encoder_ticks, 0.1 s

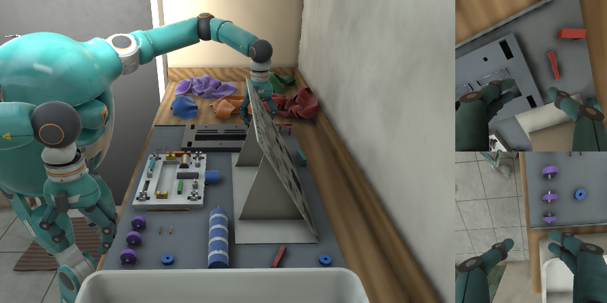R joints 113 86 -83 104 103 -87 12, 499 -320 132, 0 -1 -100, 87 50 -1, 56, tips 0 -37 146, 12 36 146, -12 36 147. L joints 91 94 -68 99 -81 83 33, 490 413 85, 0 0 -100, 100 10 0, 54, tips 0 36 145, 12 -35 147, -12 -35 146. Torso joints 399. Base. Camera 985 -627 606, -44 75 -49, 86 51 0
3334,3030,1109,3228,3217,1061,2185,56,0,-37,146,12,36,146,-12,36,147,3081,3117,1279,3177,1127,2996,2428,54,0,36,145,12,-35,147,-12,-35,146,399,0,0,2048

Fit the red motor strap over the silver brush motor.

3334,3030,1109,3227,3217,1060,2185,56,0,-38,145,12,36,146,-12,36,147,3107,3090,1239,3032,1132,2998,2318,54,0,36,145,12,-35,147,-12,-35,146,399,0,0,2048
